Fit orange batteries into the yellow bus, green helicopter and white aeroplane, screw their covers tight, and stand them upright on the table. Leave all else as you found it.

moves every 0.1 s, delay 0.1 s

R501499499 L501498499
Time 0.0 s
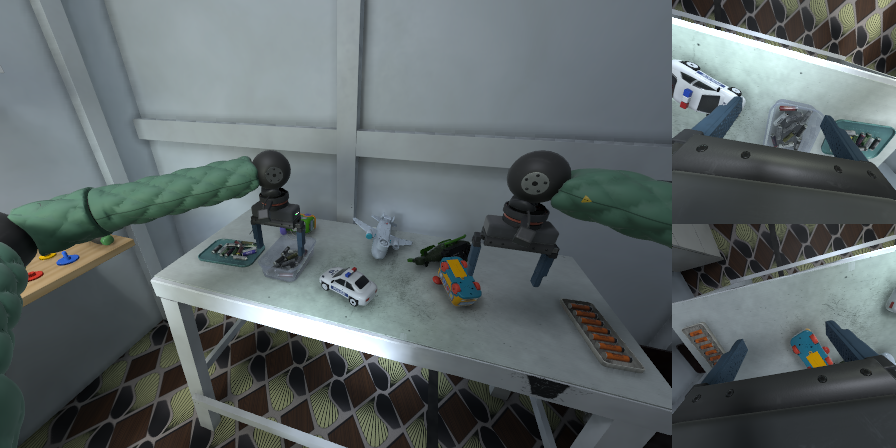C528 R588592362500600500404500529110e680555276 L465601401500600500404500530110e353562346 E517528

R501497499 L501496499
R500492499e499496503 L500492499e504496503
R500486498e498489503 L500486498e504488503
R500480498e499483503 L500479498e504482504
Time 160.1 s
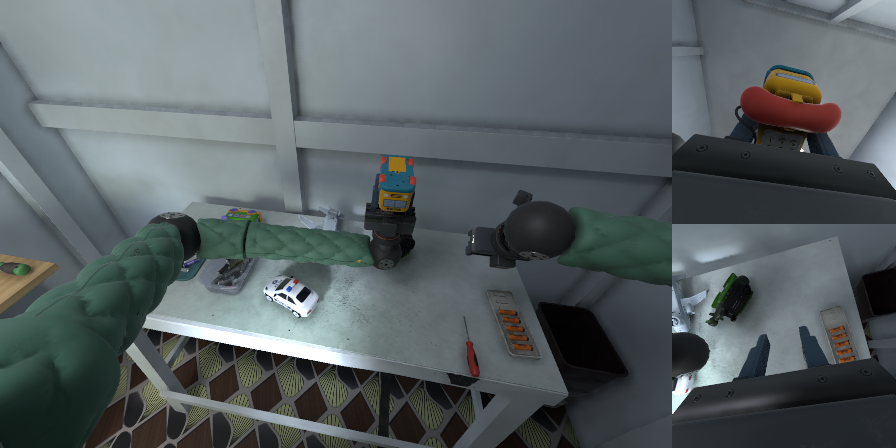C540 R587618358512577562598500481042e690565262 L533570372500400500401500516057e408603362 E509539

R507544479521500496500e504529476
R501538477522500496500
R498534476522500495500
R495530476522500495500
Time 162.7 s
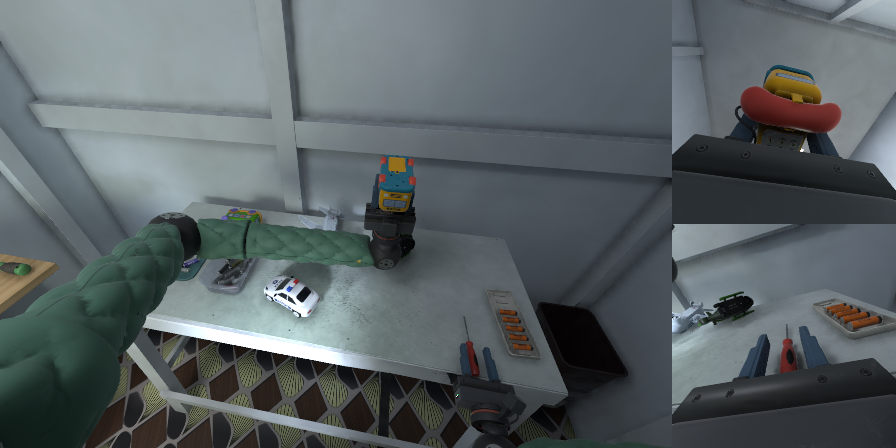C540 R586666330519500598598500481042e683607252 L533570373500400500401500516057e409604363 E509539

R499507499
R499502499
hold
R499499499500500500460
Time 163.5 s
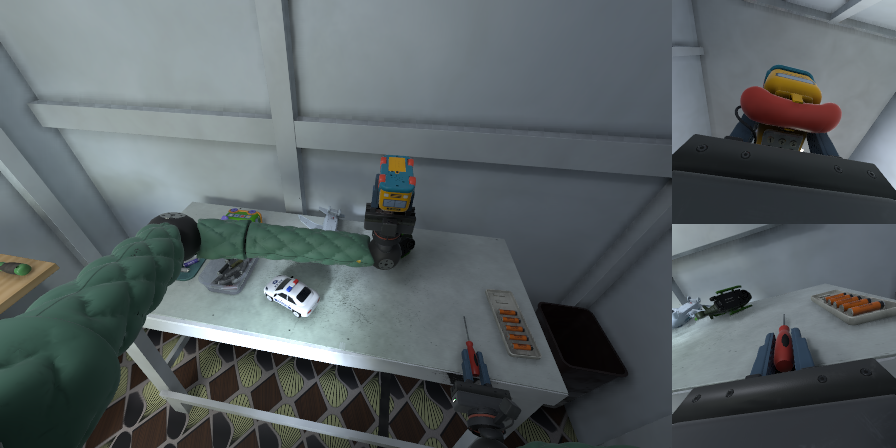C540 R586669330519500598598500481022e682608252 L533570373500400500401500516057e409604363 E509539

R499499500
hold
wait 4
R500485503e502492504
R501471509e506484503
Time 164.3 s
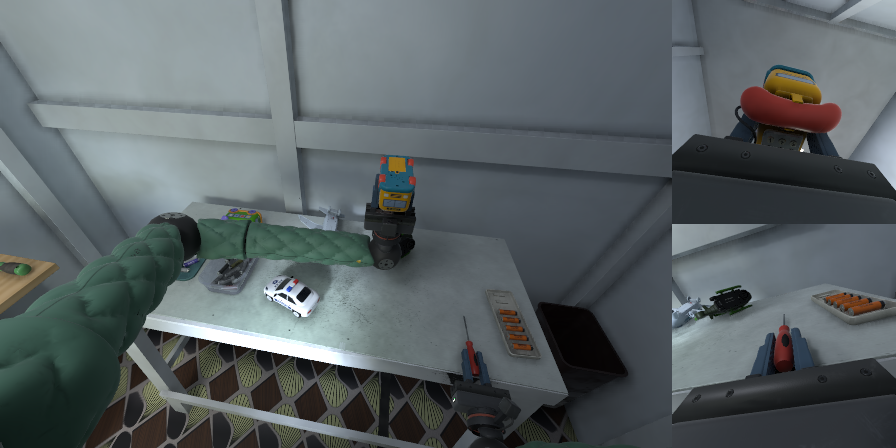C540 R586669330519500598598500481022e683607252 L533570373500400500401500516057e409604363 E509539

R502459516497500500500e509476500
R503453521493500501500e511470498
R505450527486500503500e513461498
R505454530480500504500e511459501
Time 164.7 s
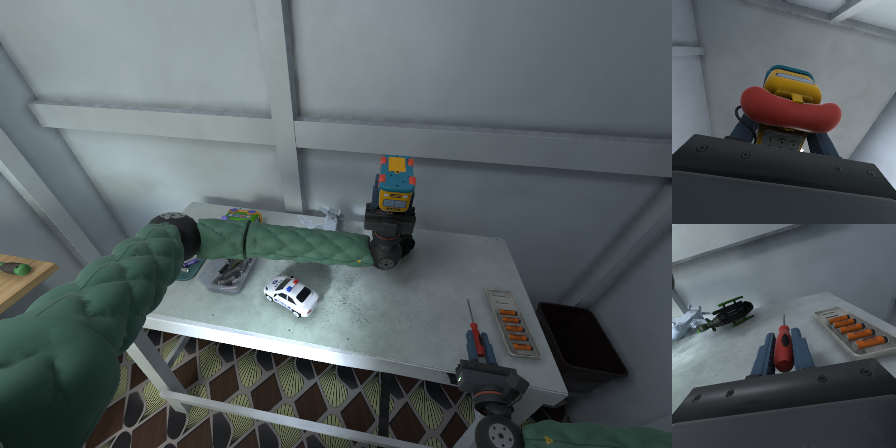C540 R587651338519508598598500481022e687594251 L533570373500400500401500516057e408604363 E509539

R505458530478500504500e510459503
R504463527477500504500e507461507
R503466525478500504500
R502465523478500504500
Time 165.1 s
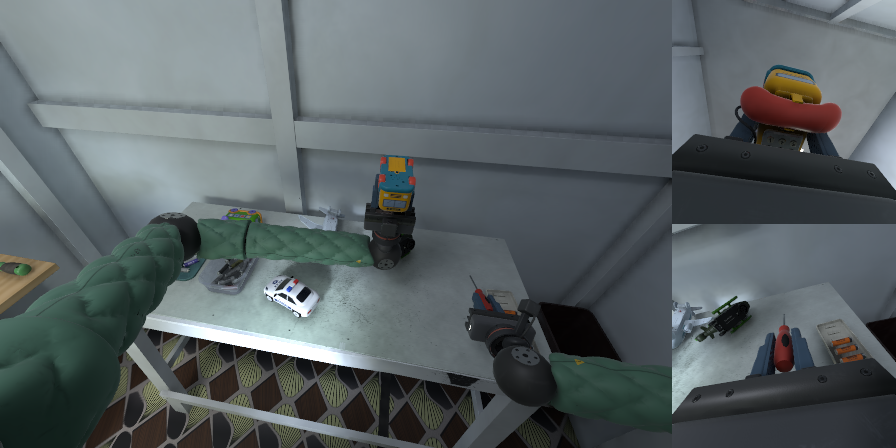C540 R590635351518540590598500481022e691577253 L533570373500400500401500516057e408604363 E509539

R501464522478499504500
R498458521478498503500
R493453518478496502500
R487446513479494501500
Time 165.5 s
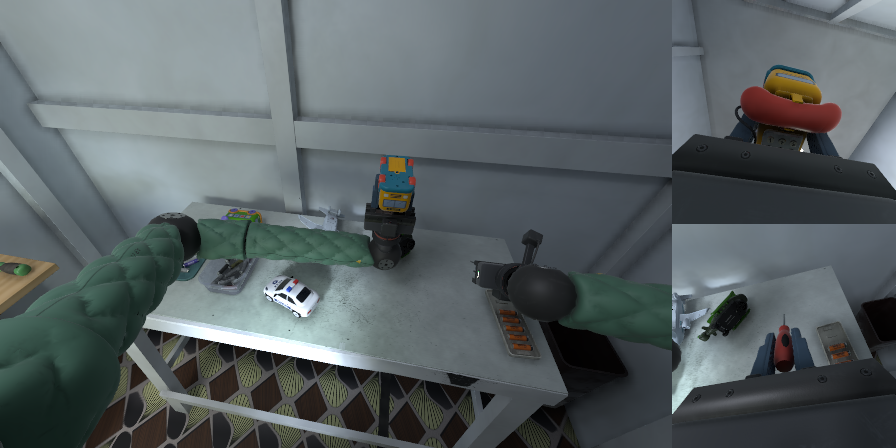C540 R590618361513567573599498484022e691563260 L533570372500400500401500516057e408604363 E509539

R483445508483493500500e492466529
R478442505485491499500e489465529
R476443501487490499500
R476443500488490498500
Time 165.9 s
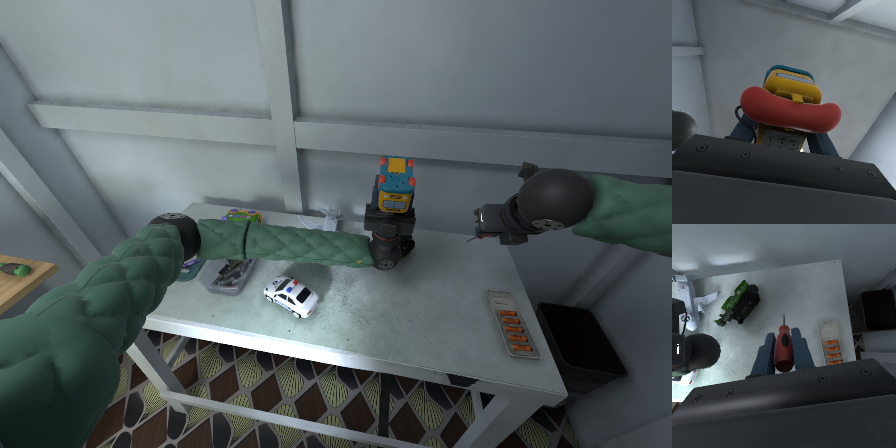C540 R583594364506583555600495496022e687548271 L533570372500400500401500516057e408604362 E509539

R476442499489490498500
R475442499489490498500
R476443500489490498500e480469530
R476442500489490498500e478468530
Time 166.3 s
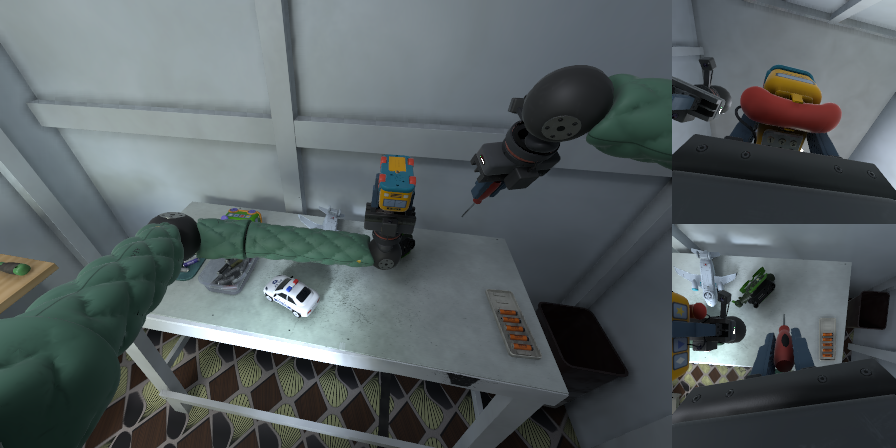C540 R573569364501591541599493513022e680534283 L533570372500400500401500516057e408603362 E509539

R475442499489490498500e476470530
R471443500488489498500e473471533
R467447501488489498500e468472536
R458455502488489498500e461474542
